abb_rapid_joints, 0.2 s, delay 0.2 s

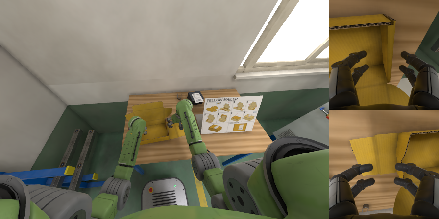R joints -4 -16 58 59 45 -116 -47, 507 -139 91, 11 12 -99, -2 99 12, 44, tips 18 -30 131, 18 30 131, -18 29 131, -18 -30 131. L joints -15 -19 43 74 18 -102 -45, 500 146 53, 30 16 -94, 0 99 17, 76, tips 19 45 147, 18 -47 146, -18 -46 146, -18 46 146. Torso joints 808. Base. Head -7 53. Camera 105 -9 827, 60 -8 -80, -12 -99 0
T_ROB_R: MoveAbsJ [-4.1,-16.1,58.4,59.4,45.1,-116.3,-46.9], vmax, fine, tool0;
T_ROB_R: g_MoveTo 43.8;
T_ROB_R: Set_thumb [18.1,-29.8,130.8];
T_ROB_R: Set_index [18.4,30.0,130.9];
T_ROB_R: Set_middle [-18.4,29.4,130.7];
T_ROB_R: Set_ring [-18.4,-29.6,130.6];
T_ROB_L: MoveAbsJ [-15.1,-18.5,43.2,74.4,18.1,-102.1,-45.1], vmax, fine, tool0;
T_ROB_L: g_MoveTo 76.4;
T_ROB_L: Set_thumb [18.9,45.3,146.9];
T_ROB_L: Set_index [18.4,-47.1,146.3];
T_ROB_L: Set_middle [-18.4,-45.9,146.1];
T_ROB_L: Set_ring [-18.4,46.5,146.1];
Set_torso [808.4];
Set_base [0.0,0.0,0.0];
Set_head [-7.1,52.8];

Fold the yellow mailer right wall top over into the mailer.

T_ROB_R: MoveAbsJ [8.0,-6.3,49.3,49.2,49.6,-114.8,-60.4], vmax, fine, tool0;
T_ROB_R: Set_thumb [18.1,-29.7,130.8];
T_ROB_R: Set_index [18.4,30.5,131.1];
T_ROB_R: Set_middle [-18.4,29.7,130.8];
T_ROB_R: Set_ring [-18.4,-29.8,130.6];
T_ROB_L: MoveAbsJ [-12.1,-9.5,44.2,62.0,29.3,-113.8,-40.9], vmax, fine, tool0;
T_ROB_L: g_MoveTo 78.1;
T_ROB_L: Set_thumb [17.9,47.3,146.9];
T_ROB_L: Set_index [18.4,-46.8,146.5];
T_ROB_L: Set_middle [-18.4,-46.6,146.5];
T_ROB_L: Set_ring [-18.4,47.4,146.6];
Set_base [0.0,-0.1,0.0];
